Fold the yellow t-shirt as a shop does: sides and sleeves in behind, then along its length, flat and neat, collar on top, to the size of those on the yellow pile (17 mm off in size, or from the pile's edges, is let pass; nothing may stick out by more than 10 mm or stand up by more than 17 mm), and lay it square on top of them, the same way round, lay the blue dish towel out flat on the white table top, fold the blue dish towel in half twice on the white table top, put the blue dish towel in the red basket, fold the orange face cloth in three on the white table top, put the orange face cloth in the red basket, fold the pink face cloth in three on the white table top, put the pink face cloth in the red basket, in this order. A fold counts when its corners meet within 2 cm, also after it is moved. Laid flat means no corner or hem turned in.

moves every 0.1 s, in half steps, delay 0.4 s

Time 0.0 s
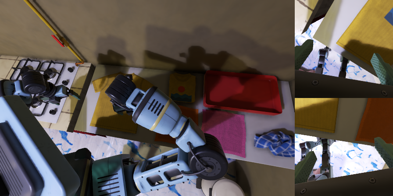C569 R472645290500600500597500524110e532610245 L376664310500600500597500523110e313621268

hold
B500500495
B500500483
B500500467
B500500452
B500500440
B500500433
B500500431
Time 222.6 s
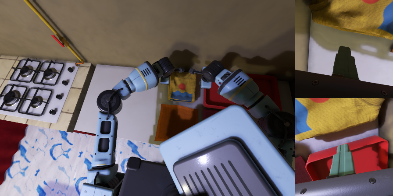C569 R565695344503598520515479597000e604635269 L511695353504598521485521404000e448634295

L501526542511498476500
L498528539510498478500
L501532531507498479500
L504538526503500479500
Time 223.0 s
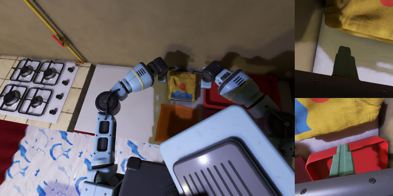C569 R565695344503598520515479597000e604635269 L510698361515595527489529405000e444639295

L505542518500500480500
L506544511499500482500
L506536507499500487500
L503524503498500490500e501516498
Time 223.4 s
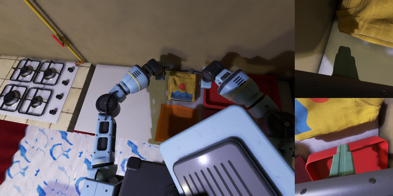C569 R565695344503598520515479597000e604635269 L510705370531588535497538407000e441647295

L501510503
L500504500501500498500
hold
L500500500
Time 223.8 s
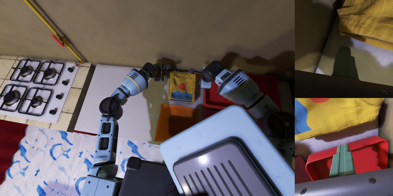C569 R565695344503598520515479597000e604635269 L511714373542584534502537407000e442655294

hold
L504500500
L507500499
L512500497
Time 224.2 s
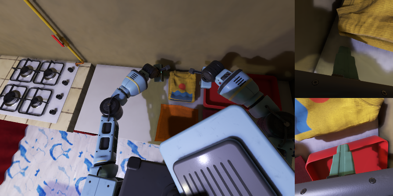C569 R565695344503598520515479597000e604635269 L511715374545583534502537407000e441656294

L514500498
L516500498
L514500498
L514500498
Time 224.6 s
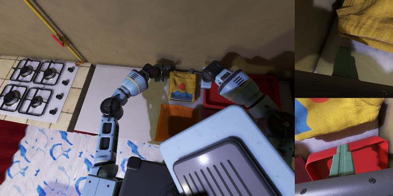C569 R565695344503598520515479597000e604635269 L512715374545583534502537407000e442656294

L514500498
L516500498
L516500498
L517500497
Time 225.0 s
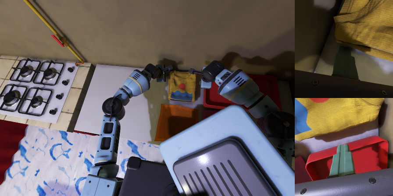C569 R565695344503598520515479597000e604635269 L515715373545583534502537407000e444656294

L514500498
L512500499
L507500499
hold
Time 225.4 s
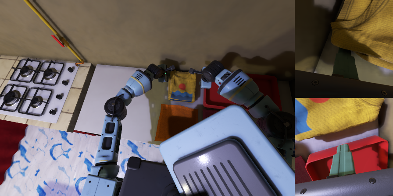C569 R565695344503598520515479597000e604635269 L518715373545583534502537407000e447656294

hold
R504498495500500500540 L488498501500500500540
R510496492497500501540 L475494502500500500540
R517492488496500500540 L462484501498500504540
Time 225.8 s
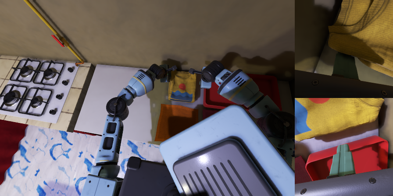C569 R565695344503598520515479597000e604635269 L521715372544583534502537407000e449656294

R520492485493500501540 L462474496496502509540
R520492485495500502540 L471464487493502516540e488460503
R520492489496500500540 L482460477490504522540e502452505
R519490493496500500540 L490454474490504526540
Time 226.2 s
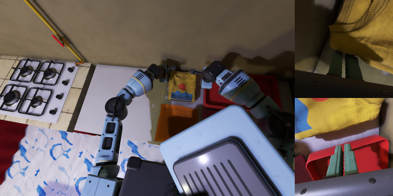C569 R565695344503598520515480597005e605635268 L519715372544583534502537407008e447656294

R516492494497500501540 L494456469490504526538
R515494496 L497458463492504527500
R513496495498500499500 L497464459492502527500
R513496495 L496472454493502525500
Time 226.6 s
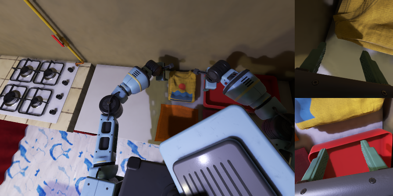C569 R570692341503599516515484598070e609634267 L512707370536589530497533406073e444649295

R512498497 L497478453494502524500
R509500500 L498484460498500519500
R504500500 L499490473499500513500
R503500499 L498496486499500508500
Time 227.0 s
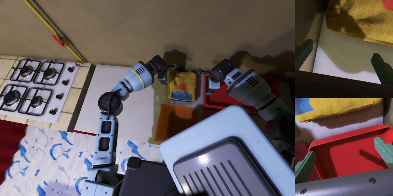C569 R573691339502599514515486598110e611634265 L511699362518596523489526404110e447640295

hold
hold
hold
hold
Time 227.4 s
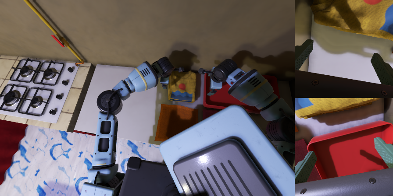C569 R575691339502599514515486598110e612634265 L510695354504598521485522404110e447635295

L514502498495500496500
L529504493491502491500e523506502
L544506491486502487500e531508499
L553506489482502485500
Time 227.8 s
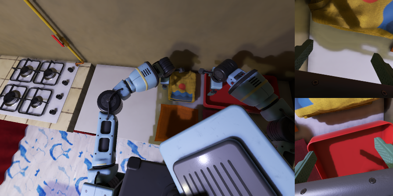C569 R575691339502599514515486598110e612634265 L510695353503598521485521403110e448635295

L557508486481502483500
L557512486481502483500
L553512489482500485500
L553516489485500489500
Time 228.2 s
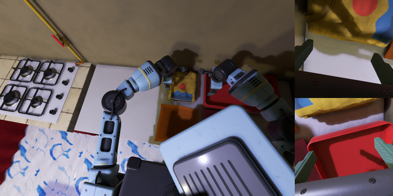C569 R575691339503599514515486598110e612634265 L517696352510599513485514402110e452636295

L544526489493502492500
L535538491497502497500
L521546496499500497500
L512548497
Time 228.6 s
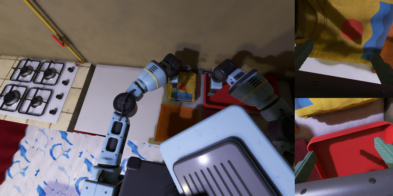C569 R575691339503599514515486598110e612634265 L529698349521598499485502401110e463641294

L504540500
L502526501
L500514500
hold
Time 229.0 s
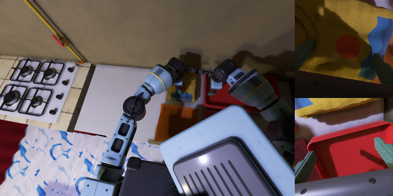C569 R575691339503599514515486598110e612634265 L536706347524597496484500401110e472647291

hold
hold
hold
L500504500
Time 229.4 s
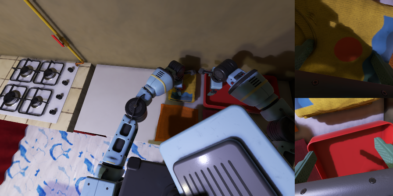C569 R575691339502599514515486598110e612634265 L536711347524597496484500401110e474650291

L503508499
L503512499
L503514499
L503514499
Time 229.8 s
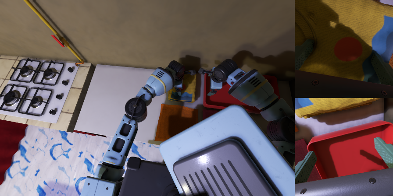C569 R575691339502599514515486598110e612634265 L536711347524597496484500401110e473650291

L503512499
L503510499
L503508499
L503508499
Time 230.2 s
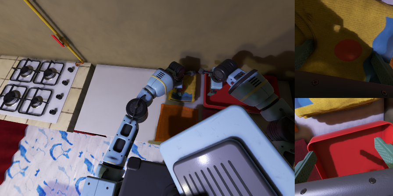C569 R575691339503599514515486598110e612634265 L537714347524597496484500401110e474652290

L501510498
L501510498
L501510498
L503510499
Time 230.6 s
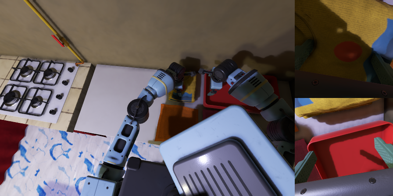C569 R575691339503599514515486598110e612634265 L537715347524597497484501401110e475652290

hold
hold
hold
hold
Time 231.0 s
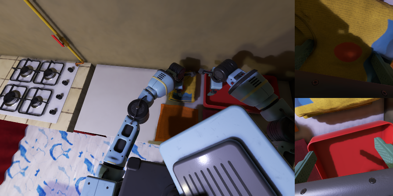C569 R575691339503599514515486598110e612634265 L537716347524597497484501401110e476653290

hold
L499494497
L496480498497500501500
L494462499
L495448498
L495452498
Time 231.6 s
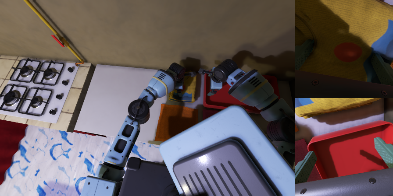C569 R575691339503599514515486598110e612634265 L537716347524597497484501401110e476653289

L496468500
L497486501
hold
hold
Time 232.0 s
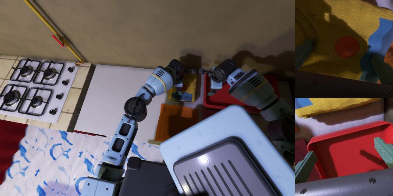C569 R575691339502599514515486598110e612634265 L537708347524597496484500401110e473649291

hold
L500504500500500500460
L500510500500500500460
L498516499499500502460
L496518500499500502460
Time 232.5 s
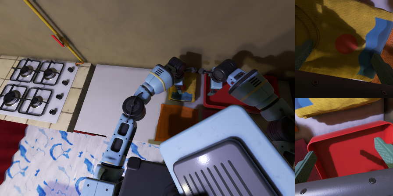C569 R575691339502599514515486598110e612634265 L536704347524597496484500401110e472647292

L497520501500502500460
L497520501500500500471
L498520499500500500500
L497518501
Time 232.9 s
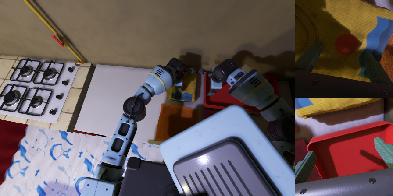C569 R575691339503599514515486598110e612634265 L536706347523597496485499401071e472648291

L497516501
L498510499
hold
L500502500
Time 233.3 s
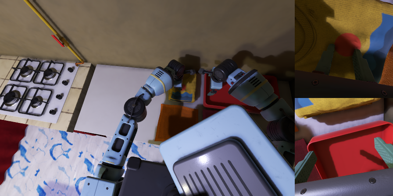C569 R575691339502599514515486598110e612634265 L535711347523597496484499401035e473650291

hold
hold
hold
L500506500
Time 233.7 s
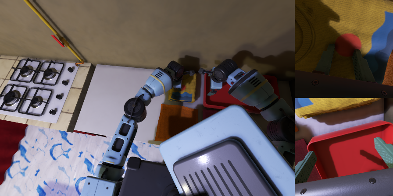C569 R575691339503599514515486598110e612634265 L535712347523597496484499401035e472652291

L503512499
L504514500
L504512500
L503512499
L501510498
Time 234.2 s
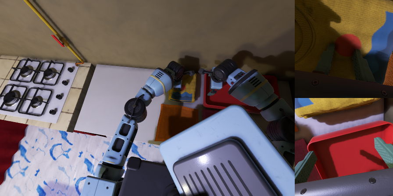C569 R575691339503599514515486598110e612634265 L535713347523597496484499401035e473652291

L500508500
L500508500
L503510499
hold
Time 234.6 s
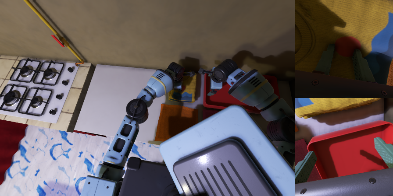C569 R575691339503599514515486598110e612634265 L536715347523597496484499401035e474653290

L502506501
hold
hold
hold
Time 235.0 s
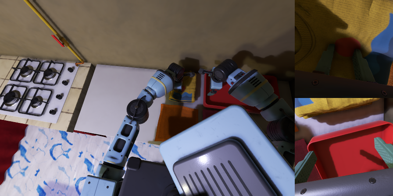C569 R575691339503599514515486598110e612634265 L536717347523597496484499401035e475654290

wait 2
L500492500500500500540
L498478499500500500540
L497464501501500498540
L495456502501500498540
L490452502502500501540
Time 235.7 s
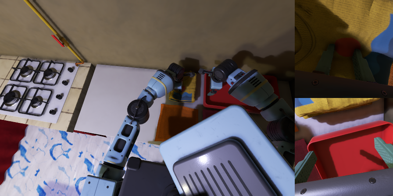C569 R575691339503599514515486598110e612634265 L536717347523597496484499401035e475654290

L485454504503500503500
L475460506506498505500
L463468510509498509500
L454474510513498510500
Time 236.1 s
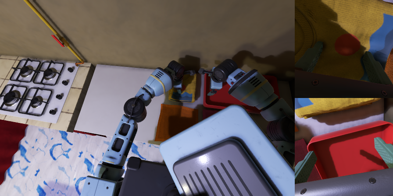C569 R575691339502599514515486598110e612634265 L535710347524597496484500401084e472651291

L454478510513500510500
L451484511512500512500e457476507
L450486513514498513500e458474505
L449488512514498513500
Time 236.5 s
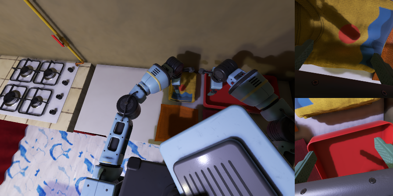C569 R575691339502599514515486598110e612634265 L530701348520598501485504401110e464646294

L451486511514498513500
L461490509511500509500
L473494506508500506500
L485496504
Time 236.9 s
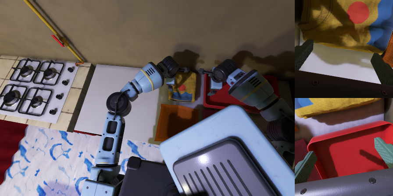C569 R575691339503599514515486598110e612634265 L519698351511599511485513402110e454641295

hold
hold
hold
R503500497499504502500 L505502498498492499460
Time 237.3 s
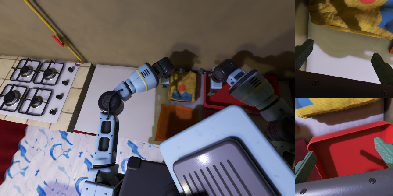C569 R575691339502599514515486598110e612634265 L511695353504598520485521403110e447639295

R505498494499506502500 L509502495499484497460
R509498491499510502500 L513502495500476496460
R508496488499512502500 L516500494501470494460
R510496487499512502500 L516502494499468493462
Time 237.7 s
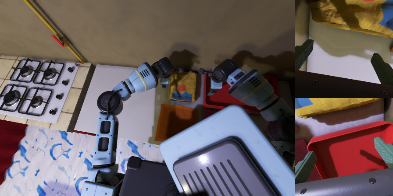C569 R575691339502599514515486598110e612634265 L510695353504598520485521403110e447638295

R511498485499512502500e513490491 L514502493499468493500e511498500
R511498485499512502500 L514502493499466493500e512492499
R511496485499512502500 L517500492499466493500e512496499
R511498485497512501500 L517502492499468493500
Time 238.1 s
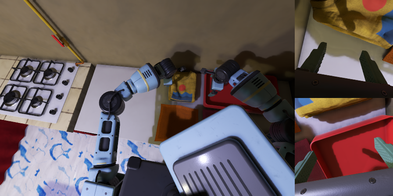C569 R577690337502599513523487596110e614634263 L513695352504598521505521402056e449639295

R511500485497512501500 L517504492499468493500
R510494487499514502500 L516500494499468493500
R512494483499514502500 L514504493499468493500
R512496483499514502500 L517504492499468493500
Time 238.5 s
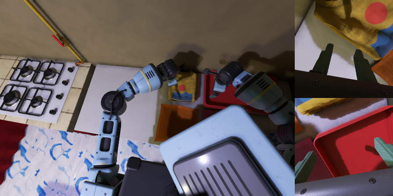C569 R579690333502599512532488594110e617632261 L516696350504598520530518406040e451638295

R514496484499514502500 L517504492499468493500
R515496482499516502500 L516504494499468493500
R516494479497518501500 L513504495499466493500
R517494477497520501500 L513506495499466493500e512498499
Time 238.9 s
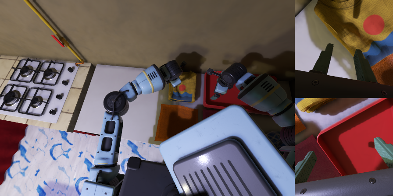C569 R582689330502599511541489590110e620632259 L520696349504598521553516416040e453639295

R517494477498520504500 L513506495501468494500
R518494475498522504500 L513506495501468494500
R519494473497524501500 L514510493499468493500
R522492470497526501500 L513510495499468493500
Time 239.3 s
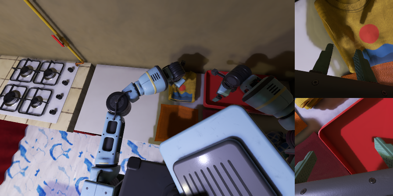C569 R585688326502599510553491585110e624631256 L523697347504598520572511432040e456640295

R525490469497528503500 L512512497499468493500
R526488466497530503500 L512514497499468493500
R526490461497530503500 L512518497499470493500
R527490460497532503500e528490467 L511522496498472495500e506508496
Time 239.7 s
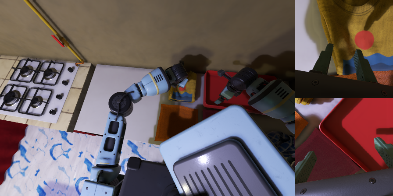C569 R589687320502600508566493574110e629631252 L526699346504598521587507451040e458641295

R527490460497534503500 L510524498500476496500
R527490460497534503500 L506528501499484497500
R526490457497532503500 L504534502499490497500
R527492455495532502500 L503540503
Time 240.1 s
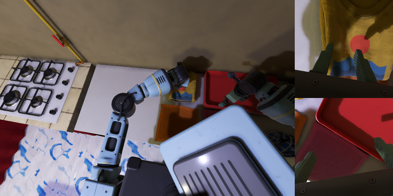C569 R594684312501600506582496558110e634630246 L529702345504598521596502473040e461643294

R526492457495532502500 L501540503
R520494465496526500500 L501532503
R513496475497516501500 L499522502
R506498487498508499500
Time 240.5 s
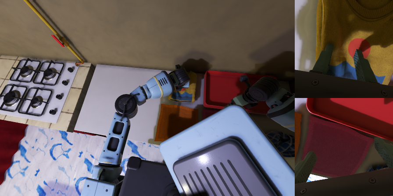C569 R599682304500600503592498538110e640629238 L530708345503598520599500484040e463646294

R503498497 L500506500
hold
L500502500
hold
